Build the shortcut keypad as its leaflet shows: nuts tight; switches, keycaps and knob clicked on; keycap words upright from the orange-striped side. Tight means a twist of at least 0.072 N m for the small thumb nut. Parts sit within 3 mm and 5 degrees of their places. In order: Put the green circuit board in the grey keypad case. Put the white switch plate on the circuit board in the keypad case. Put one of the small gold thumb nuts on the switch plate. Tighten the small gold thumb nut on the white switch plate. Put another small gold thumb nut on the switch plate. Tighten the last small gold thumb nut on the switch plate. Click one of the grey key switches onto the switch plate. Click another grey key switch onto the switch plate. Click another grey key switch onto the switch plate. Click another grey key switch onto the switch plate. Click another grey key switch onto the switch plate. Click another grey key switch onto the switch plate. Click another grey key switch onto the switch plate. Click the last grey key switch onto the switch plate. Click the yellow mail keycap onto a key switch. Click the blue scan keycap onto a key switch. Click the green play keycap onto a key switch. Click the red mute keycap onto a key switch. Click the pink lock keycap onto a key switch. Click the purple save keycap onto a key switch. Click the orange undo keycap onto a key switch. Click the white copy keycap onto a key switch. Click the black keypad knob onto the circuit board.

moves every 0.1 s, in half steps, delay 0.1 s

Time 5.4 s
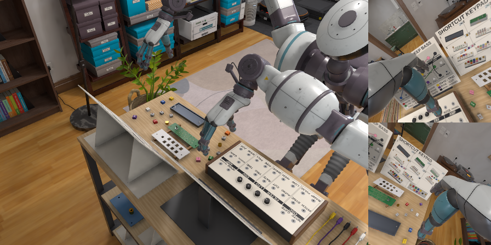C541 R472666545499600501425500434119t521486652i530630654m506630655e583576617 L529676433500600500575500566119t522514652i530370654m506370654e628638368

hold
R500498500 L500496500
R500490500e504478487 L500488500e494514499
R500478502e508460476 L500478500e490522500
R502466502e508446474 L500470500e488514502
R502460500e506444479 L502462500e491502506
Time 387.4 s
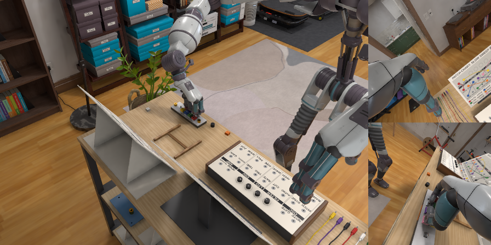C541 R509726529499600501559501419006t525539630i527577635m508554592e532632642 L569613344500600500585500552119t522514652i530370654m506370654e693604379

R501518496t499497505i500501500
R505506493t498497506i499501500
R514490485
R535474467499498496500t499498505
R559462445500496498500
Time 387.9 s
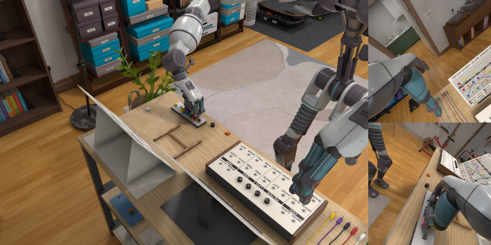C541 R511725528499600501559501419010t523536634i526578635m508554592e532632642 L569613344500600500585500552119t522514652i530370654m506370654e693604379

R578462427498492500500t501501499e484494466
R590478421498490500500t501502497e479500453
R590502421500490498500e480514443
R586520424500490498500e483524436
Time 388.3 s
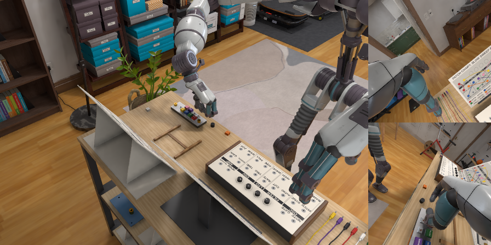C541 R525719515499600500563500422009t524537635i526578636m508554592e529631636 L569613344500600500585500552119t522514652i530370654m506370654e694604379

R574530434
R560532447498496500500
R543530466500496500500
R527520479
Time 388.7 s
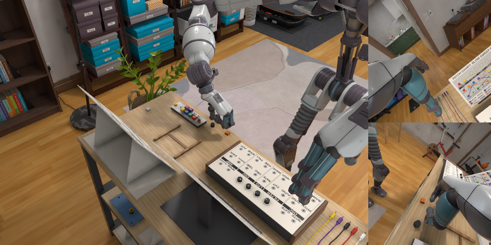C541 R541725500500600500567500426008t524538634i526578636m508554592e526637622 L569613344500600500585500552119t522514652i530370654m506370654e693604379

R510508490
hold
hold
hold
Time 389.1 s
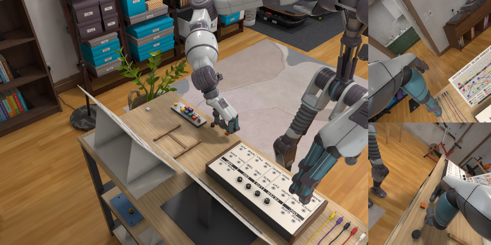C541 R544726498500600501568501426008t524538634i526578636m508554592e526638620 L569613344500600500585500552119t522514652i530370654m506370654e694604379

R509512503
R515522503
R519530505
R513526504
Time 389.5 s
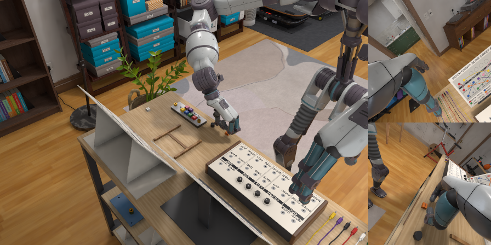C541 R545729499500600501568500426008t524538634i526578636m508554592e526639620 L569613344500600500585500552119t522514652i530370654m506370654e694604379

R507522503e500506500
R502516502e500502498
R500510500e500500498
hold
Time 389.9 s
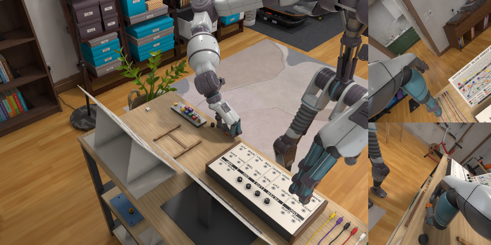C541 R547733499500600500568500426008t524538634i526578636m508554592e527641620 L569613344500600500585500552119t522514652i530370654m506370654e693604379

hold
hold
R500500500t500501500i500498500
Rt500504500i500495500
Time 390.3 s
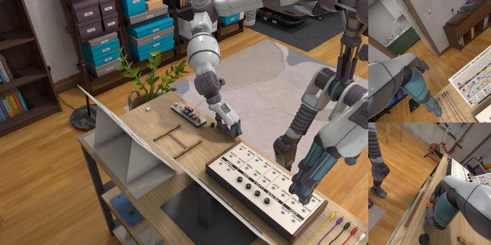C541 R547734499500600500568500426008t524538634i526578636m508554592e527641620 L569613344500600500585500552119t522514652i530370654m506370654e694604379

hold
Rt500504500i501495500
Rt500503500i501495500
Rt500501499i500497499
Rt501503497i501495497m501500497
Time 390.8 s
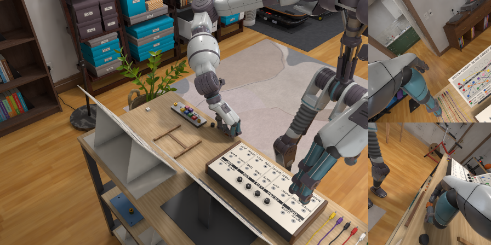C541 R547733499500600500568500426003t524541634i527574636m508554592e527641620 L569613344500600500585500552119t522514652i530370654m506370654e694604379

Rt501506496i501494495m501500496
R500500500i501494496
R500492500t501508497i501493497m500500496
R498482502m500500496
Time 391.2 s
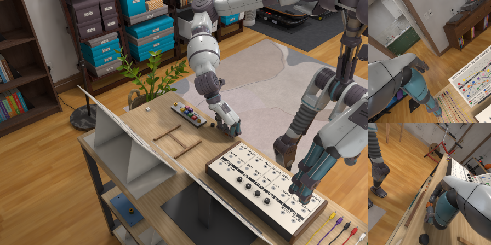C541 R547733499500600500568500426003t524540633i527573635m509554589e527641620 L569613344500600500585500552119t522514652i530370654m506370654e694604379

R495474505m500500496
R493472505m500500496
R495482505
Rm500500496
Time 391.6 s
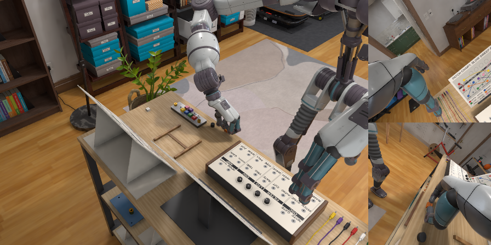C541 R546729500500600500567500426003t524541633i527573636m509554584e527639622 L569613344500600500585500552119t522514652i530370654m506370654e694604379

R500500500
hold
Rm500501498
hold
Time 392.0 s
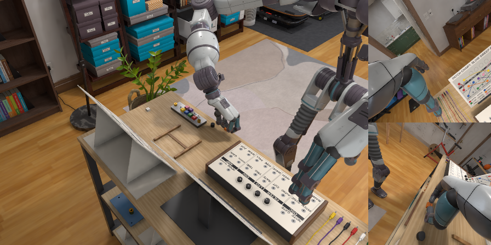C541 R546728500500600500568500426003t524541633i527573636m509555580e527639622 L569613344500600500585500552119t522514652i530370654m506370654e694604379

R495494505
R484484513500502500500
R463468529500504500500
R439452547500506498500e507464552
R418452563500510498500e511460561
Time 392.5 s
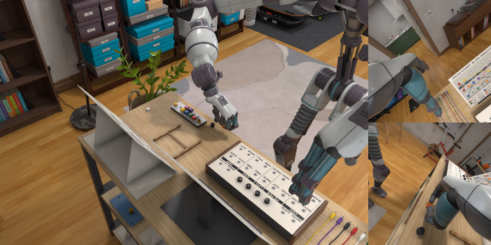C541 R541723504500600500566500425003t524541633i527573636m509555579e527635628 L569613344500600500585500552119t522514652i530370654m506370654e694604379

R405466572500512500500e516466564
R406488576502512500500e518480558
R405500572500510500500e519486547
R419512561500508500500
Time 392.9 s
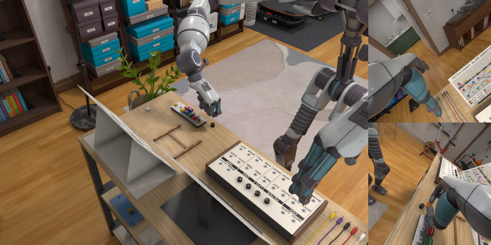C541 R525717517500600500561500421003t524541633i527573636m509555579e530630638 L569613344500600500585500552119t522514652i530370654m506370654e694604379

R441522545
R466528526502502500500
R484524511
R494516503
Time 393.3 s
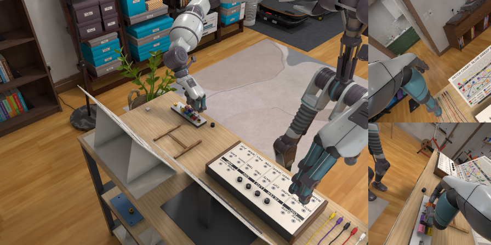C541 R511722527501600500558499418003t524541633i527573636m509555579e532631642 L569613344500600500585500552119t522514652i530370654m506370654e694604379

R500508500
hold
hold
hold
hold
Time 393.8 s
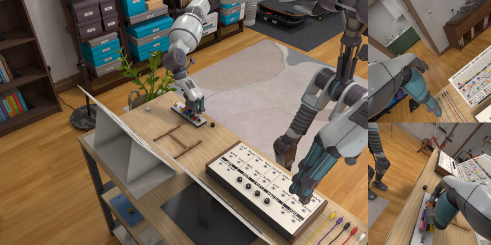C541 R511723527500600500558500418003t524541633i527573636m509555579e532631642 L569613344500600500585500552119t522514652i530370654m506370654e694604379

R502508498507500507500
R502516498514500512500
R504516497514498510500
R502512498i502492496m500501499
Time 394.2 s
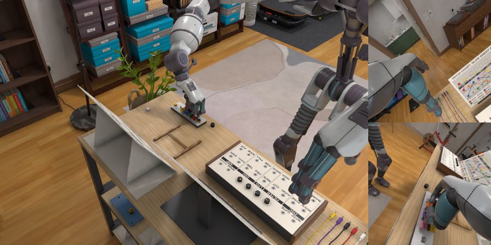C541 R511726527495600507558508419003t524541633i527573636m509555579e531631640 L569613344500600500585500552119t522514652i530370654m506370654e694604379

R500506500502500502500
hold
hold
hold
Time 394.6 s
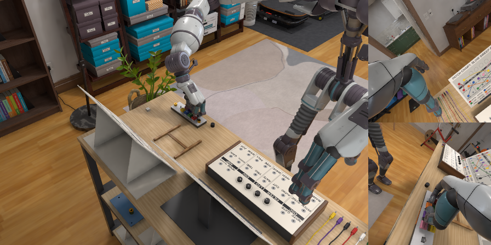C541 R511726527494600508558510419004t524541633i527573636m509556578e531631639 L569613344500600500585500552119t522514652i530370654m506370654e694604379

Rt500505498i500494497
Rt500502499i500498499
Rt500499500i500501500
hold
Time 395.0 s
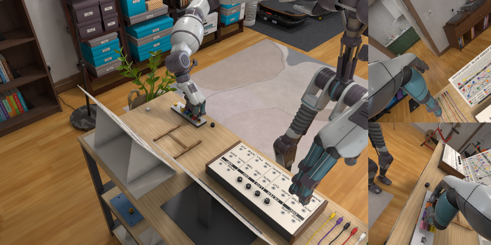C541 R511726527494600508558510419004t524540633i527573636m509556578e531631639 L569613344500600500585500552119t522514652i530370654m506370654e694604379

Rt500499500i500502500
Rt500498500
Rt501496500i500503500
Rt501495501
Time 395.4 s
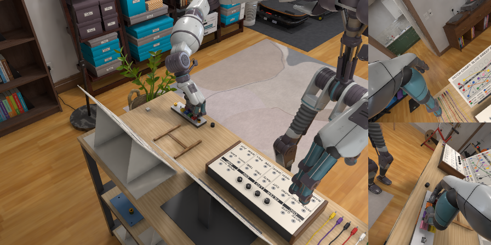C541 R511726527494600508558510419006t524540633i527575636m509556578e531631639 L569613344500600500585500552119t522514652i530370654m506370654e694604379

hold
hold
R498500502t500497502
R494492501496500499500
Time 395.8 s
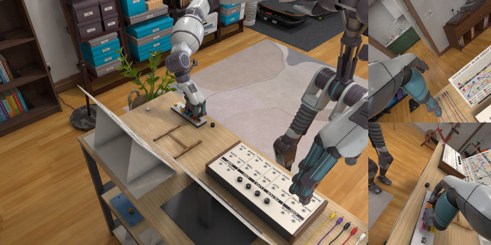C541 R511726527494600508558510419009t524537633i527577636m509556578e531631639 L569613344500600500585500552119t522514652i530370654m506370654e694604379

R492482501493500495500t500497502
R488480500488502492500t500499500i500501500m500499502
R484484499488502490500t500503499m500499507e503498508
Rt500504499i499501499
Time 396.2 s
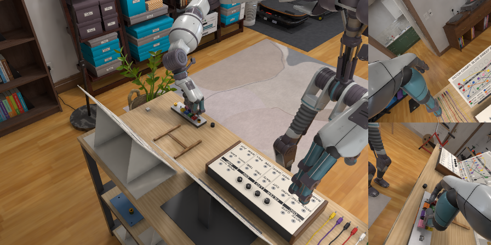C541 R509723527499600502557502418011t524535634i527578636m509555580e532631641 L569613344500600500585500552119t522514652i530370654m506370654e694604379

R496498499m500500507
Rm500500507
Rm500500507
R500500500498500500500
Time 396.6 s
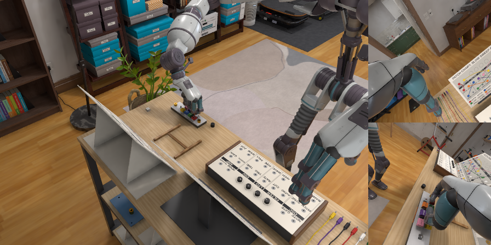C541 R509722527500600501557500418008t525539633i526578635m509555590e532630641 L569613344500600500585500552119t522514652i530370654m506370654e694604379

hold
Rm499500501
R502500500
R509500494
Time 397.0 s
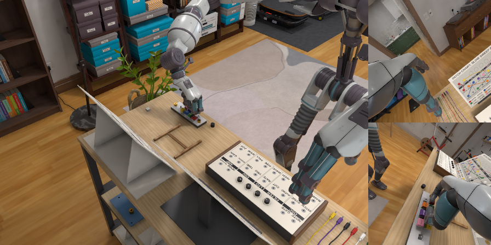C541 R509722527500600500557500418007t525539633i526578635m508555592e532631641 L569613344500600500585500552119t522514652i530370654m506370654e694604379

R517502491
R522502488
R524504488
R519510491500502500500
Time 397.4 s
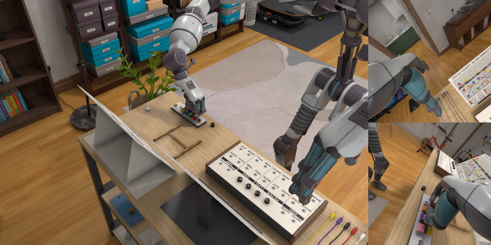C541 R512723525500600500557500418007t525539633i526578635m508555592e532631641 L569613344500600500585500552119t522514652i530370654m506370654e694604379

R511520496
R504524499
R500522500
R500522500
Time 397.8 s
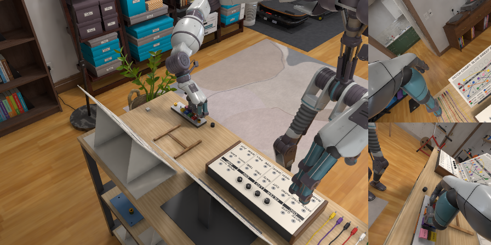C541 R514726524500600500557500418007t525539632i526578635m508555592e532632640 L569613344500600500585500552119t522514652i530370654m506370654e694604379

R500524500t499499502
R500524500
hold
hold
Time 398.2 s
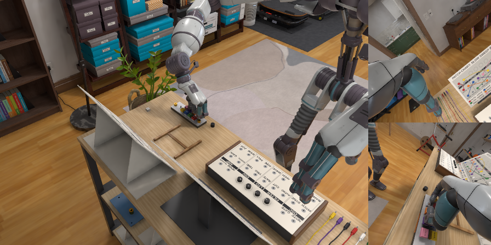C541 R514726524499600501556501417006t524540630i526578635m508555592e532633640 L569613344500600500585500552119t522514652i530370654m506370654e694604379

Rt499498504
R500520498t499497505i500501500
R494506499
R480488504t499496506e496490503
R446472514t499496506
